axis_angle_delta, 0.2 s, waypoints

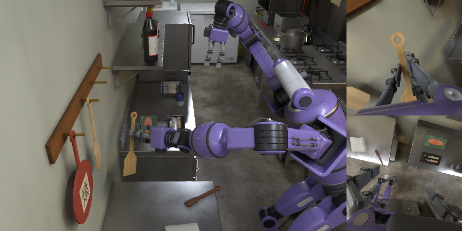R 465 -255 581, 20 1 -98, 0 -100 -1, 128. L 799 71 396, 84 -51 -18, -53 -73 -43, 17. Camera 643 1163 1132, 0 -86 -51, -100 0 -1

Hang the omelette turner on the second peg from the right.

right position: 0.0 0.0 0.0
left position: 0.3 1.0 4.3; rotation: -0.64 -0.08 0.76 14.4; gripper: 0.0
